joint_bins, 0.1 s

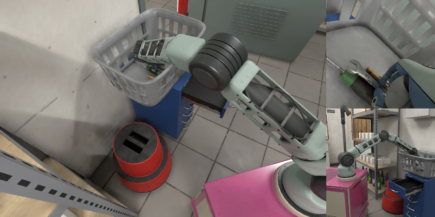R joints -44 58 -20 67 -24 55 97, 987 294 657, -1 0 -100, 65 -76 -1, 1, tips 15 30 90, 15 52 92, 5 37 55, -8 33 50, -18 33 45. Camera 266 420 1343, 55 -11 -83, -25 -97 -4

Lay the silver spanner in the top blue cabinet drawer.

128 127 128 127 128 129 127 0 128 128 128 128 128 128 128 128 128 128 128 128 128 128 128
